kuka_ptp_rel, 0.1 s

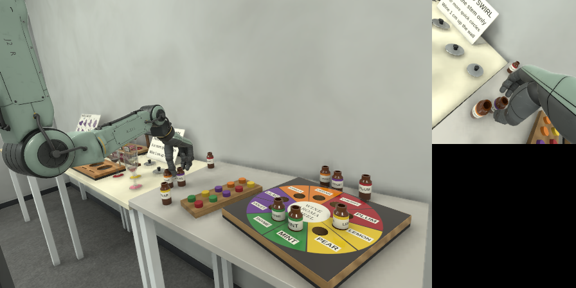R joints 10 -3 103 -2 -63 3, 557 -70 72, 0 0 -100, 98 -22 0, 47, tips 20 23 149, 31 89 150, 8 88 150, -13 48 79. Torso joints 791. Base. Camera -243 -503 384, 92 31 -24, 30 -95 -8

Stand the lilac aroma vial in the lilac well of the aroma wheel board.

PTP_REL {A1 -0.08, A2 0.01, A3 -0.64, A4 -0.07, A5 0.63, A6 0.11}
GRIP(39.1)
SET_thumb({thumb_x 0.1, thumb_y 1.8, thumb_z 0.0})
SET_index({index_x 0.0, index_y -1.7, index_z 0.0})
SET_middle({middle_x 0.0, middle_y -1.4, middle_z 0.0})
